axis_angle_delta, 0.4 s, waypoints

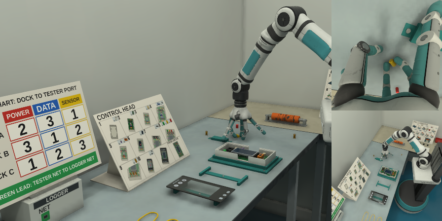R 516 -290 16, -2 2 -100, 58 -81 -3, 39, tips 0 -28 146, 108 -35 134, 17 22 147, -16 21 147, -111 -36 131. Base. Camera 243 1524 616, 33 -91 -25, -94 -34 -3

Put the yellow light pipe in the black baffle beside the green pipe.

position: 0.2 -0.2 -0.1; rotation: 0.83 0.55 0.11 0.1; gripper: 2.4; thumb: 0.0 0.8 0.0; index: 0.5 -0.2 -0.5; middle: -0.5 -0.6 0.0; ring: 0.6 -0.6 0.0; little: -0.2 -0.1 -0.2
base: 0.0 0.0 0.0
